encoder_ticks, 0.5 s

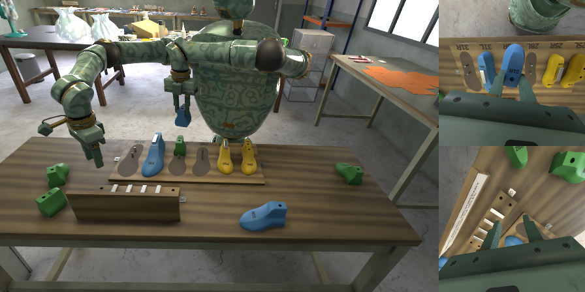R joints 114 37 -107 63 -110 101 -161, 645 -316 138, 0 0 -100, -44 -90 0, 46. L joints 122 -14 -92 91 138 -100 134, 348 -148 190, 0 0 -100, 1 100 0, 29. Torso joints 209. Base. Camera 1103 155 590, -80 -16 -57, -23 97 5
3343,2472,833,2768,801,3195,218,46,3435,1885,997,3084,3613,912,3578,29,209,0,0,2048

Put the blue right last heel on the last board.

3342,2472,833,2764,802,3195,215,46,3434,1883,997,3079,3615,910,3576,1,209,11,-85,2098
